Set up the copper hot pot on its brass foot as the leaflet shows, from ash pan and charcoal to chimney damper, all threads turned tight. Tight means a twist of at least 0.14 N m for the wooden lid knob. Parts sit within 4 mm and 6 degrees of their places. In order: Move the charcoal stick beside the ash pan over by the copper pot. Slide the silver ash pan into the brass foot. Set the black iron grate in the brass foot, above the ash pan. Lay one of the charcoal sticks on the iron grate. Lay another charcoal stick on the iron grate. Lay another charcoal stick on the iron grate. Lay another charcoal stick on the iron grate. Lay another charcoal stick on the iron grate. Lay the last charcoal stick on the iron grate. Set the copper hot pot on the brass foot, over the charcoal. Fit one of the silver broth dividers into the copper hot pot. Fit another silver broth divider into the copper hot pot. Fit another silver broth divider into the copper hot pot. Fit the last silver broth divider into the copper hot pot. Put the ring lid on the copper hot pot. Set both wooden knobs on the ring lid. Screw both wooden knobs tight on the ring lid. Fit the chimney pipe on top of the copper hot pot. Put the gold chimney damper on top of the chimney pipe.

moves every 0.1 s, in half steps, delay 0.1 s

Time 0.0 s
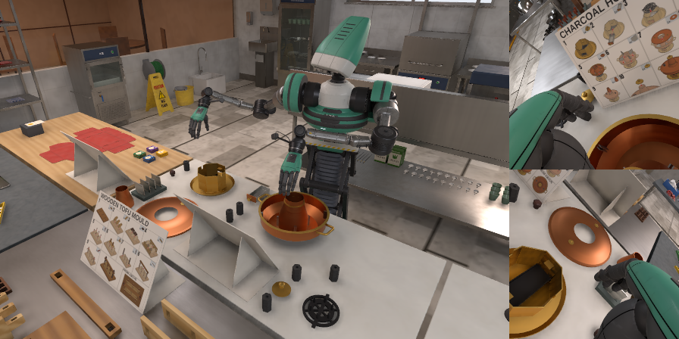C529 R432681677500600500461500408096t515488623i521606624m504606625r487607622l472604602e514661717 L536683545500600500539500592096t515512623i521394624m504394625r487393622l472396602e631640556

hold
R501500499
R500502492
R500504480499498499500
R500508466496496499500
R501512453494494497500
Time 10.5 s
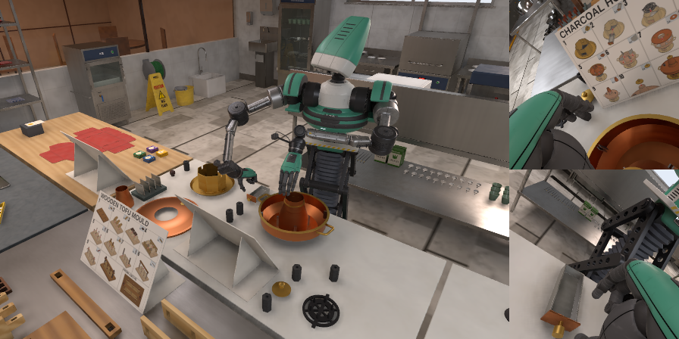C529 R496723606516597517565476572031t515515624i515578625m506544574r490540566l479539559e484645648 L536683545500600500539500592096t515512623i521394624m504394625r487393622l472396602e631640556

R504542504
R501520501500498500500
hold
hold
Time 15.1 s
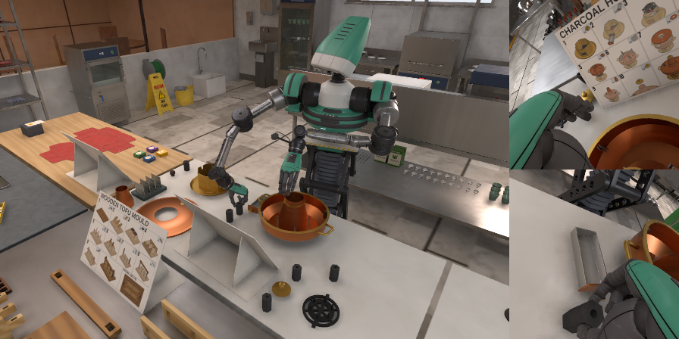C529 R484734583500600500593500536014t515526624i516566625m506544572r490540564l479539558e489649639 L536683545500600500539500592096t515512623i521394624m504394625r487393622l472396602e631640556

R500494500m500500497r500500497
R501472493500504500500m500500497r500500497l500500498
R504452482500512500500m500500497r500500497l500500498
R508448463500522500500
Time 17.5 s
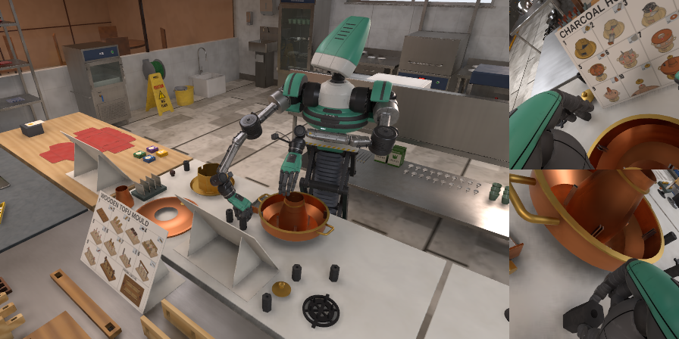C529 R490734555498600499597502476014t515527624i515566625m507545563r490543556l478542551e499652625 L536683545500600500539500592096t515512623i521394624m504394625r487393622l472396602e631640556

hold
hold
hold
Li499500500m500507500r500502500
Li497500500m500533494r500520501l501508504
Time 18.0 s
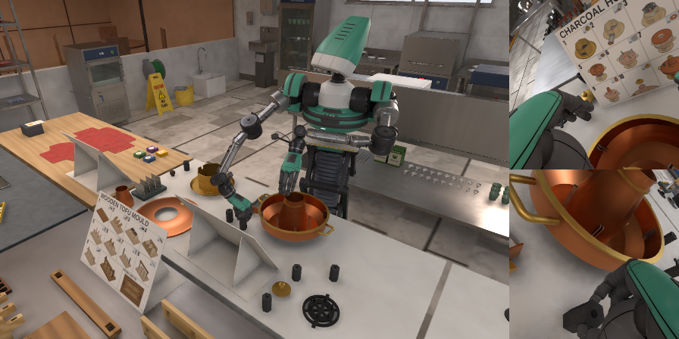C529 R490734554498600499597502476014t515527624i515566625m507545563r490543556l478542551e500652624 L536683545500600500539500592096t515512623i521394624m504394625r487393622l472396602e631640556

Li495500500m501556473r501552487l503537506
Li495500500m502552456r502563458l507561486
Lm502530460r502544447l507556457
Lm501509477r502516459l505528452
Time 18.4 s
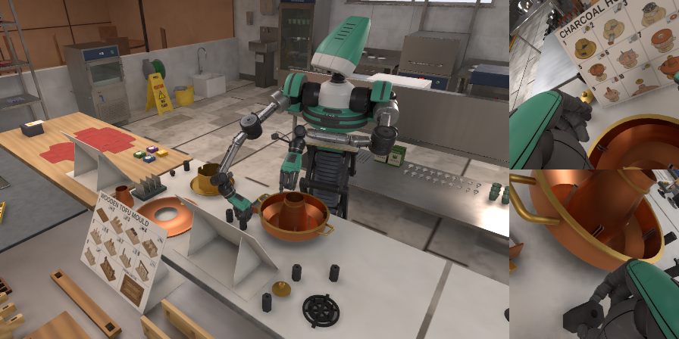C529 R490734554498600499597502476014t515527624i515566625m507545563r490543556l478542551e500652624 L536683545500600500539500592076t515512623i517395624m505447601r488444609l474433608e631640556

Lm501503491r501502485l501504470
Lm500500494r500500498l500499493
Rt501511497i501489497 Lt500498501i500508502m500500496r500500497l500500498
Rt500504499i500496499 L500498500t500493502i500513502l500500498
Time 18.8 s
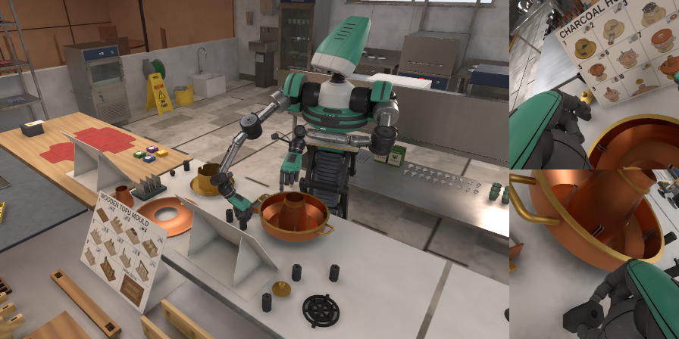C529 R490734554498600499597502476014t515527624i515566625m507545563r490543556l478542551e500652624 L536683545500600500539500592072t515512623i515395624m506457577r490460570l479461561e631640556

R500498500t500499500i500501500 L500496500t500488501i500516501
Rt500499500 Lt500487501i500512500
R500494500t500498500i500502500 Lt500490500i500510500
R500472500t500498500i500502500 Li500510500
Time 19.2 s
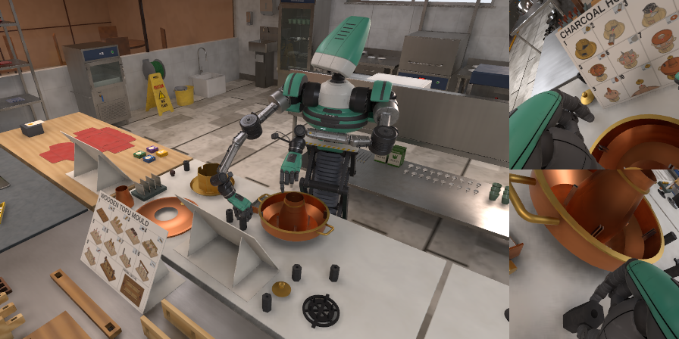C529 R490734554498600499597502476017t515525624i515568625m507545563r490543556l478542551e499652625 L536683545500600500539500592050t515499626i515412625m506456575r490460566l479461559e631640556

R500444500500502500500t500495500i500505500m500500501r500499501l500500501 L501502501t500497498i500505500
R503416503500510500500t500493500i500507500m500499505r500498504 Lt500492499i500504500
R510400510500520500500i500506500m500499506r500499503l501498505e438448568 Lt500489500i500502500
R517390514501530499500t500496500i500504500m500500506r500498506l500499503e441442577 Lt500497500i500506499
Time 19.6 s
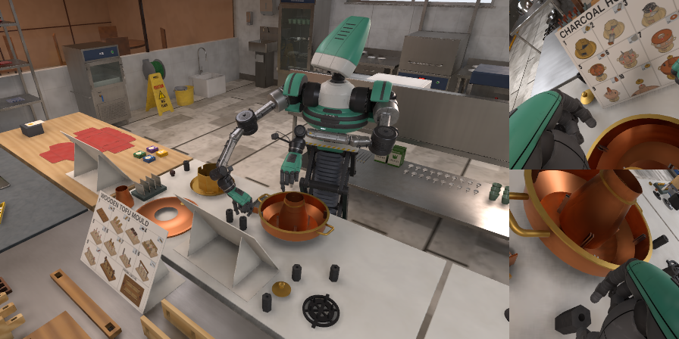C529 R490724555497600499596502473023t515521624i515573625m507545564r490542557l478542552e493647631 L536683545500600500539500592041t515494624i515419625m506456575r490460566l479461559e631640556

R521392518500536497500m500500506r500499504l501498506e451448578 Lt501485499i502519497m500500497r500500498l500500498
R523398517500538497500m500500505e462454572 Lt500498500i499500500m500500499r500500499l501500500
R521402515500538497500m500499504r500500502l501499504e472456565 Lt500490499i500506499
R521408515500538497500r500500502 Lt500503500i499490501m500500502r500500501l500500501
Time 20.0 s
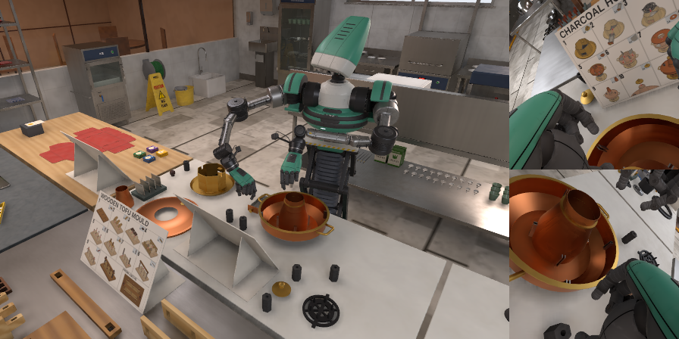C529 R495700558497600500585502448029t515517624i515577625m507544573r490540563l479539558e481634650 L536683545500600500539500592024t515482624i516429625m506457573r490460565l479461559e631640556

R521408515500538497500r500500502
R523410517500538497500r500500502 L500500500
R521408515501538499500
R521410515501540499500
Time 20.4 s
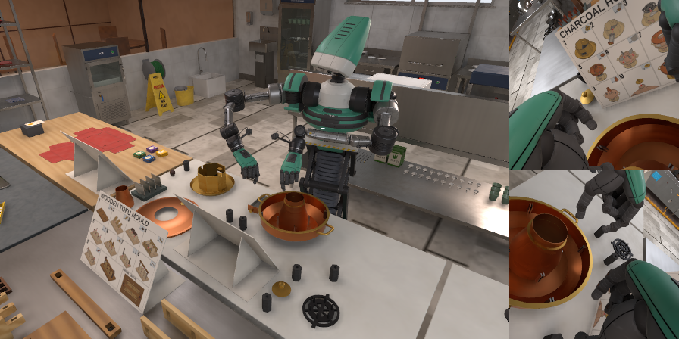C529 R498684561498600500571501429028t515517624i515577625m507543574r490540565l479539560e479629659 L536683545500600500539500592029t515484624i515423625m506457574r490460566l479461559e631640556

R521410515501540499500
R521410515499538499500
R521408515499538499500
R523410517500538500500e499472518
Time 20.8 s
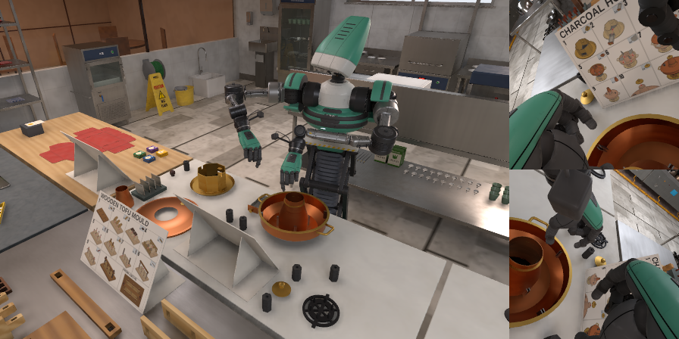C529 R503665564499600500549501413028t515517624i515577625m507543574r490540566l479539560e478623666 L536683545500600500539500592030t515484624i515422625m506457575r490460566l478461559e631640556

R523410517501538499500e502472513
R521410515501538499500e501474504
R521410515500540497500e501476499
R521410515500540500500
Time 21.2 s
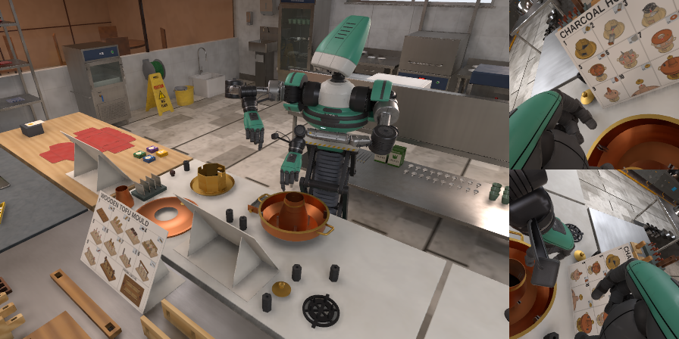C529 R507647567500600500523500403028t515517624i515577625m507543574r490540566l479539560e478618669 L536683545500600500539500592030t515484624i515422625m506457575r490460566l478461559e631640556

R521408515500538500500
R523410517500538500500
R523412517500536500500
R520426514501532499500
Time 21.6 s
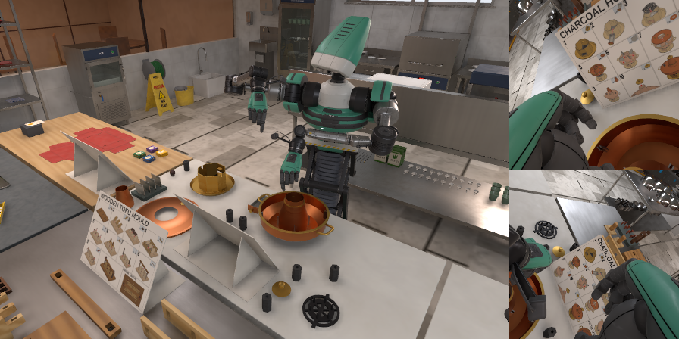C529 R512626571500600499492499400028t515517624i515577625m507543574r490540566l479539560e479611664 L536683545500600500539500592030t515484624i515422625m506457575r490460566l478461559e631640556

R514444508501524499500
R507468504500514500500
hold
hold
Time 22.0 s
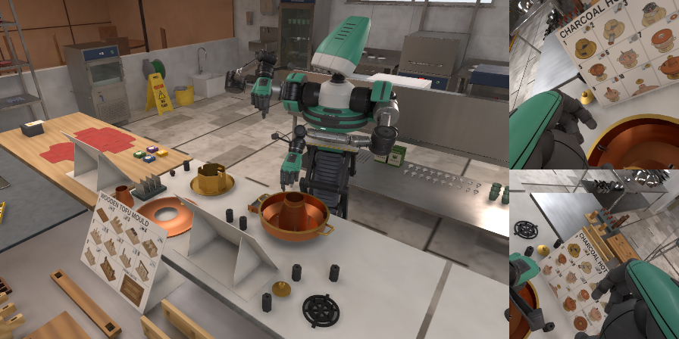C529 R514616573500600499477499403028t515517624i515577625m507543574r490540566l479539560e480607661 L536683545500600500539500592030t515484624i515422625m506457575r490460566l478461559e631640556

hold
hold
hold
R501502499
hold
